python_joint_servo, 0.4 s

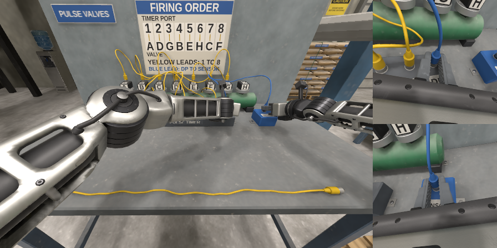R joints 103 59 -116 80 -116 12 38, 673 -363 72, 90 17 -39, 18 -98 0, 16. L joints 98 -18 -117 45 -133 36 83, 672 -173 72, 87 -31 -40, -33 -94 1, 16. Torso joints 283. Base. Head 0 32. Camera 125 1 328, 85 0 -53, 0 -100 0
right.servo_j([1.797, 1.035, -2.027, 1.399, -2.022, 0.211, 0.659])
right.gripper.move(0.016)
left.servo_j([1.709, -0.307, -2.044, 0.778, -2.315, 0.635, 1.443])
left.gripper.move(0.016)
torso.move(0.283)
base.move(0.000, 0.000, 0.000)
head.move(0.001, 0.565)

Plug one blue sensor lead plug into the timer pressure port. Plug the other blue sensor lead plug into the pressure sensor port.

right.servo_j([1.879, 1.019, -2.111, 1.405, -1.920, 0.231, 0.604])
right.gripper.move(0.000)
left.servo_j([1.730, -0.301, -2.026, 0.786, -2.244, 0.649, 1.380])
left.gripper.move(0.000)
